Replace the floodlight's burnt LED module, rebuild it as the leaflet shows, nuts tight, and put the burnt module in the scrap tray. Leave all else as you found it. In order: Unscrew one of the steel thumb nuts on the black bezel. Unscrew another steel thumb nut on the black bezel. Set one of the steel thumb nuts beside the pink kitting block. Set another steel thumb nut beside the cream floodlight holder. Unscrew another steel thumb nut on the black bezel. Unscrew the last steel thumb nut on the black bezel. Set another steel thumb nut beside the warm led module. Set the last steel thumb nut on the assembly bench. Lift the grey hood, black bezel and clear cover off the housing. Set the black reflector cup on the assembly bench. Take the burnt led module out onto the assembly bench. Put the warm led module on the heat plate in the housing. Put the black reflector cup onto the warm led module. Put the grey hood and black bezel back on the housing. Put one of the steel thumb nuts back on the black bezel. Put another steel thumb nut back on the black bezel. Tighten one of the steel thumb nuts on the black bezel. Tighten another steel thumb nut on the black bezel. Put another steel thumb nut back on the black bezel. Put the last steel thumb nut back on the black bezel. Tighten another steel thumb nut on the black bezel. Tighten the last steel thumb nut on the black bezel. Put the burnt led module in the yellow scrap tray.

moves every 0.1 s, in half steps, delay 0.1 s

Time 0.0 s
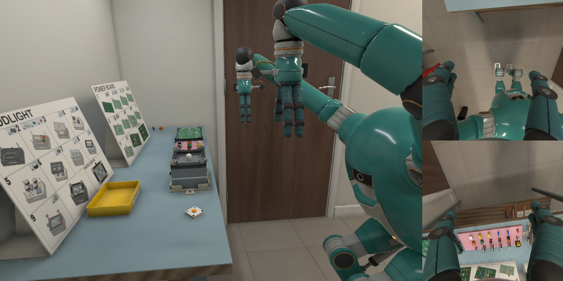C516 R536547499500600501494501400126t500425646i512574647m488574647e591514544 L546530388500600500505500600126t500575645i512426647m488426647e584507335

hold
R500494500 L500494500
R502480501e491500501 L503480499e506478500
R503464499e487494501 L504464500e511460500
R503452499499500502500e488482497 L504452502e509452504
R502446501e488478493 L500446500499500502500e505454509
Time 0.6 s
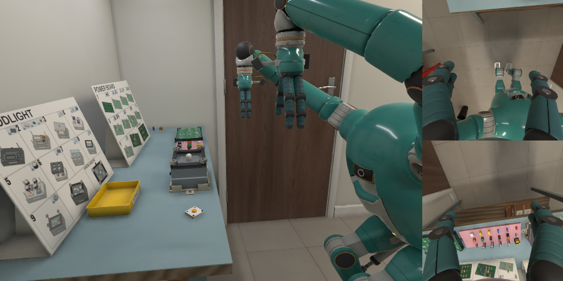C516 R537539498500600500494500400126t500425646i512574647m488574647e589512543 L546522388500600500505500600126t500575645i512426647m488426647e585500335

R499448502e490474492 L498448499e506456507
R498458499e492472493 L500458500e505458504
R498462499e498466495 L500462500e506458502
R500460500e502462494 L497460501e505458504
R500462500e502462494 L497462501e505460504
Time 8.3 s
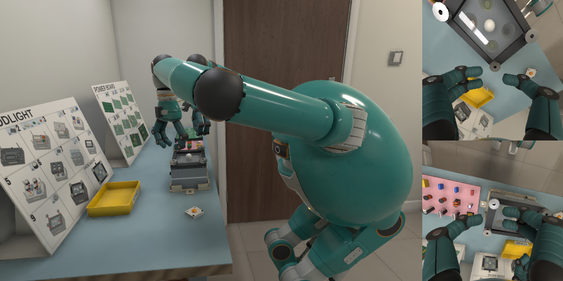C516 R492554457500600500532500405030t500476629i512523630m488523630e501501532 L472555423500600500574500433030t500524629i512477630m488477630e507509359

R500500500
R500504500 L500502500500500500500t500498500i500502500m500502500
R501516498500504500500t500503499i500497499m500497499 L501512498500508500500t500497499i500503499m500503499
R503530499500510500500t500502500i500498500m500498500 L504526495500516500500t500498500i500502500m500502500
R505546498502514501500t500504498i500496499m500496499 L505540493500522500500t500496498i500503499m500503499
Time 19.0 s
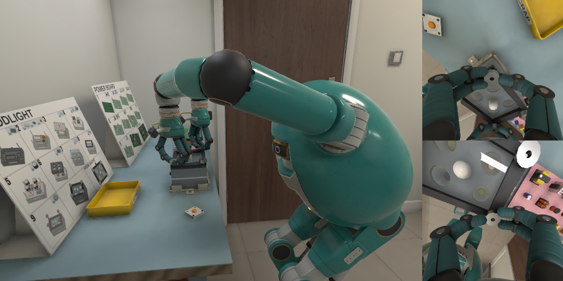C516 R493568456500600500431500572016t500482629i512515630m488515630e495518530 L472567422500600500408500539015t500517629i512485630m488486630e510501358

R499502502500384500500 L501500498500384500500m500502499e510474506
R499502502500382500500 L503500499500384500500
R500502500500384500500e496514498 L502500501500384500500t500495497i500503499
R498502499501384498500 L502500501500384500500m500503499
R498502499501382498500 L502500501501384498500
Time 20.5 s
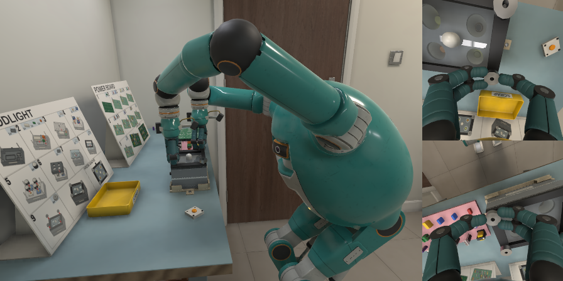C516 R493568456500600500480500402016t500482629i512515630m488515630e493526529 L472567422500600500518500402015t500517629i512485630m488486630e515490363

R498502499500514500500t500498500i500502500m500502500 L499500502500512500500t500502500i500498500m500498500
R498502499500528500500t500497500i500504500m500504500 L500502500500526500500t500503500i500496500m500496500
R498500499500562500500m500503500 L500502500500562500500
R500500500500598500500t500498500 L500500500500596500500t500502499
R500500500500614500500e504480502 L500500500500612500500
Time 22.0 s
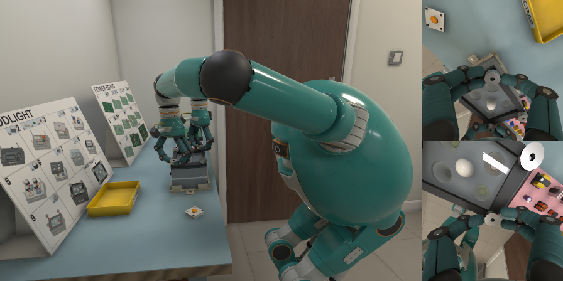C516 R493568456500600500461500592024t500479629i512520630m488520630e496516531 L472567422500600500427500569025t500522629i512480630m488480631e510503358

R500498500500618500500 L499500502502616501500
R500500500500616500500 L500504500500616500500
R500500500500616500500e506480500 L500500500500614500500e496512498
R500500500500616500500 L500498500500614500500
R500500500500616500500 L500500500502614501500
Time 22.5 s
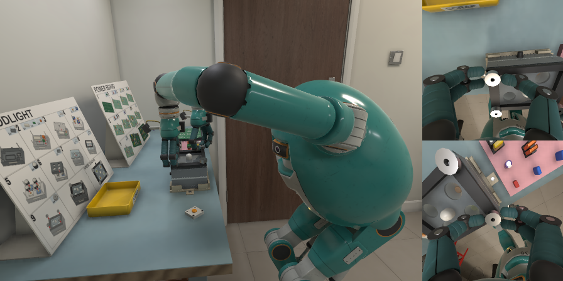C516 R493568456500600500564500577024t500479629i512520630m488520630e497511531 L472567422500600500527500596025t500522629i512480630m488480631e508508357

R500500500500616500500 L500502500502614501500e497512497
R500500500500618500500 L500500500500616500500
R500500500500616500500e508476501 L500498500500616500500
R500500500500616500500 L500502500500616500500
R500498500500616500500 L500500500500616500500
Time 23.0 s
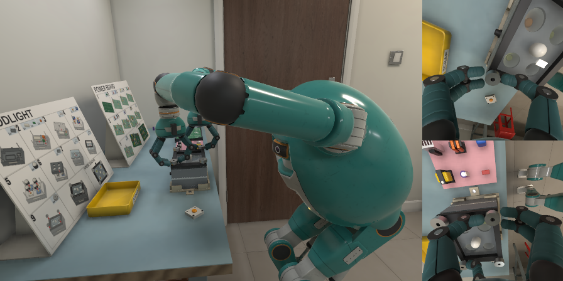C516 R493568456500600500598500478024t500479629i512520630m488520630e499506531 L472567422500600500598500522025t500522629i512480630m488480631e507512356

R500500500498616499500 L500500500500614500500e496514500
R500500500498616499500 L500500500502614501500
R500500500500608500500 L500500500502606501500e498508499
R500500500500568500500 L500500500500568500500
R500500500500526500500
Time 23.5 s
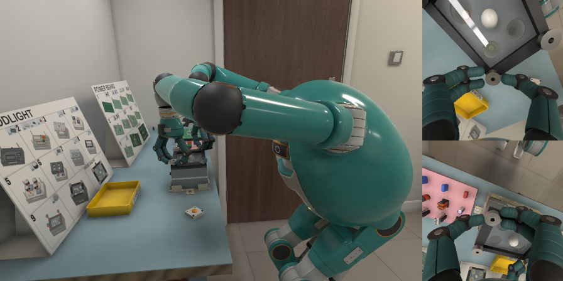C516 R493568456500600500532500405024t500479629i512520630m488520630e500502531 L472567422500600500570500429025t500522630i512480630m488480631e506515356

R500500500 L500500500500504500500
hold
hold
R500500500500498500500t500504500i500496500m500496500 L500500500500498500500t500495500i500504500m500504500
Rt500501500i500495500m500495500 Lt500494500m500505500
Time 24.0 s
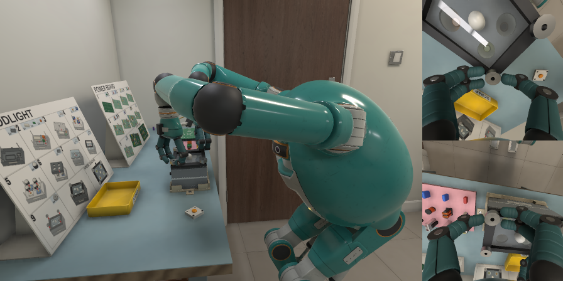C516 R493568456500600500528500404024t500479629i512520630m488520630e500502531 L472567422500600500567500426025t500522630i512480630m488480631e506515356

R500500500500496500500 L500500500500496500500t500495500i500505500
R500500500500492500500t500501499i500500499m500500499 L500500500500492500500t500499499i500499500m500500499
R500500500500478500500t500505497i500499498m500499498 L499500502500480500500t500497497i500501499m500501498
R500500500500462500500t500509495i500496497m500496497e500500500 L499500502500462500500t500494495i500503497m500504497
R500500500500440500500t500509495 L499500502500440500500t500492495i500506497m500505497
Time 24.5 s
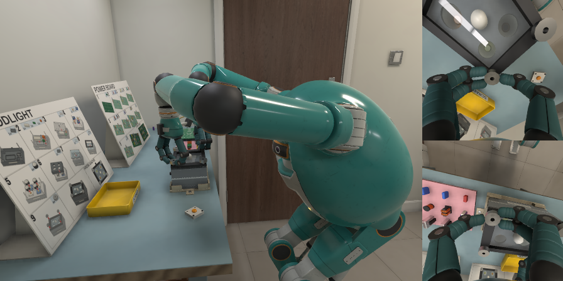C516 R493568456500600500540500408019t500481629i512516629m488516629e500502531 L472567422500600500575500434018t500519629i512483630m488484629e506515356

R501498498500420500500t500509496i500494498m500495498 L499500502500420500500t500491496i500506498m500506498
R501498498500400500500i500494498m500494498 L499498502500402500500e503484503
R500500500499390502500 L499498502500390500500
R500500500501384503500t500509497i500493498e494516500 L499498502500384500500t500491496i500506498m500505499
R500500500502382501500t500509496 L497498501500384500500t500492497
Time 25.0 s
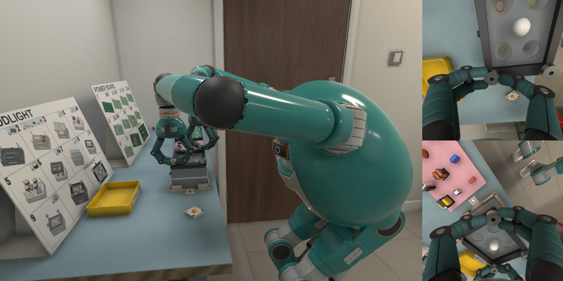C516 R493568456500600499595500470015t500483628i512515629m488515629e499507531 L473567422500600500599500513014t500517628i512485629m488486629e507512356

R500500500502382501500m500493497 L498500499500382500500t500493497i500505498m500504499
R500500500500384500500e494516500 L498500499498382499500t500494497e505482504
R502502501502384501500t500507496i500495497m500494497 L498500499498382499500t500495497i500503499m500502499
R501502503502382501500t500507497i500495498m500494498 L498500499500382500500t500495498
R499500502500382500500t500506497m500495498e496516500 L499500497500384500500t500496498i500502499m500501499e506484500
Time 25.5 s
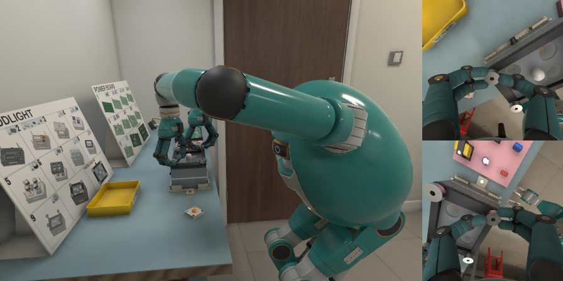C516 R493568456500600500570500571015t500483629i512515630m488515629e497512531 L472567422500600500534500594014t500517629i512485630m488486629e508508357

R499500502500384500500i500496498 L499500497500384500500
R499502502500384500500 L499500497500384500500e507478505
R499502502500384500500m500496498 L499500497501384498500
R499502502499382502500 L501500498501384498500
R499502502499382502500e498510499 L501500498498384499500t500495498m500502499
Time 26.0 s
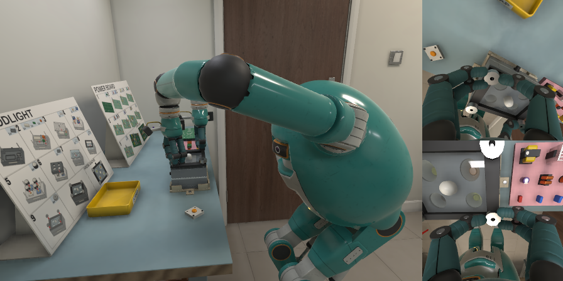C516 R493568456501600500469500595015t500482629i512515630m488515629e495517531 L472566422500600500433500574015t500517629i512485630m488486629e510503358

R499502502502384501500 L501500498498384499500i500503499
R497502501502384501500 L501500498500382500500e508478506
R498500499500382500500 L501500498500384500500t500494498i500504499m500503499
R498500499500382500500 L503500499501384498500
R498502499500384500500e496514498 L503500499501384498500
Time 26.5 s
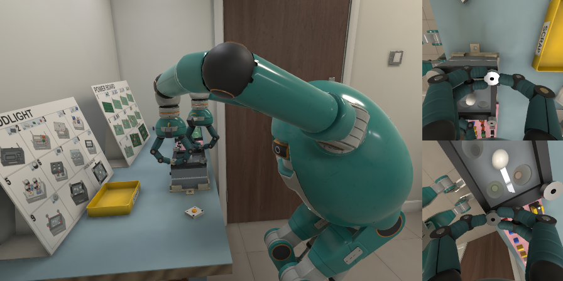C516 R493568456500600500401500515015t500482629i512515630m488515629e494521530 L472566422500600500403500475014t500517629i512485630m488486629e511498359

R498502499500384500500 L503500499500384500500
R498502499501382498500 L502502501498384499500e508476512
R498502499501382498500 L502502501499386497500t500495498i500503499
R499502497500384500500 L502502501500386500500t500496498m500502499
R499502497500392500500e497510497 L502502501500392500500i500502499e512472513
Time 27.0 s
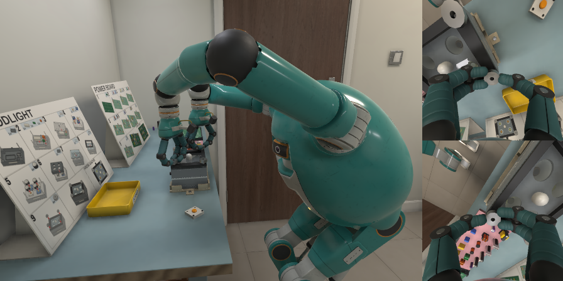C516 R493568456500600500442500419015t500482629i512515630m488515629e493526529 L472566422500600500476500403014t500517629i512485630m488486630e514492362

R501502498500430500500 L501500503500432500500
Rt500507497m500495498 L501500503500476500500
hold
hold
Rt500506498m500496499 Lt500496498
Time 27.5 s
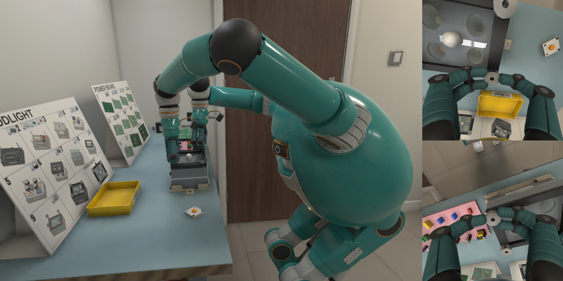C516 R493568456500600500479500402015t500482629i512515629m488515629e493526529 L472566422500600500518500402015t500517629i512485630m488486630e515489363

R501502498501506498500t500502499i500499499m500499499 L501502503500506500500t500499500i500501500m500501500
R501502498500514500500t500499500i500501500m500501500 L501502503500514500500t500501500i500499500m500499500
R501502498500526500500t500498500i500502500m500502500 L501500503500528500500t500502500i500498500m500498500
R499502497500562500500t500497500i500503500m500504500 L502502501500562500500t500503500i500496500m500496500
R498500499500598500500m500503500 L500502500500598500500t500503500m500496500
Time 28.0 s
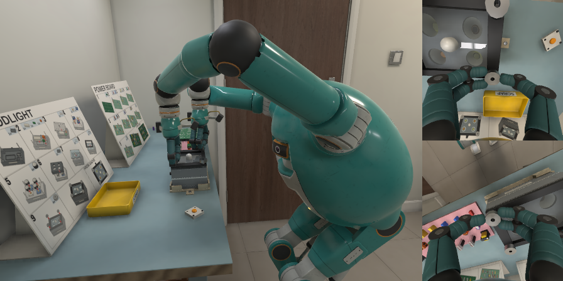C516 R493568456500600500456500410020t500480629i512517630m488517629e493525529 L473566422500600500493500400019t500520630i512483630m488484630e514491362

R500500500500614500500i500502500 L498500499500614500500
R500500500498618499500e504482506 L500500500500616500500
R500500500498616499500i500502501m500501501 L500500500500616500500i500499500m500498500e493520491
R502498501500616500500 L500500500500614500500
R500498500500618500500 L500500500502616501500m500499501
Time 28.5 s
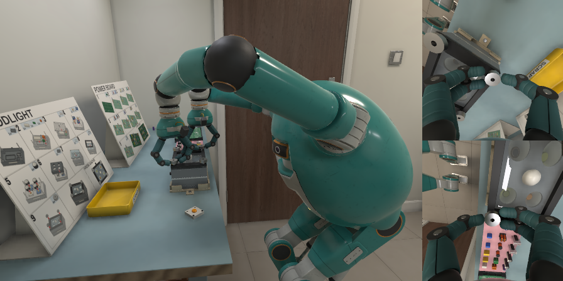C516 R493568456500600500400500497024t500478629i512519630m488519630e494521530 L472566422500600500409500459024t500522630i512480630m488481630e512497360

R500500500500616500500 L500502500500616500500m500499501e494518493
R500502500500616500500i500501500m500501500 L500500500500616500500
R500500500500616500500e506478502 L500500500500614500500
R500500500500616500500 L500500500502614501500
R500498500499616502500 L500500500502614501500e495514496
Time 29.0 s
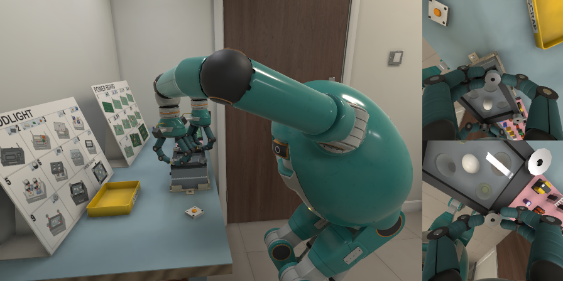C516 R493568456500600500451500587025t500478629i512520630m488520630e495517531 L472566422500600500421500561025t500522630i512480630m488480631e510503358

R500500500500616500500 L500500500500616500500
R500500500498616499500 L499500502499616502500
R500500500500616500500 L500502500500614500500
R500500500500616500500e506478500 L500500500500614500500e497514497
R500500500500618500500 L500500500502616501500
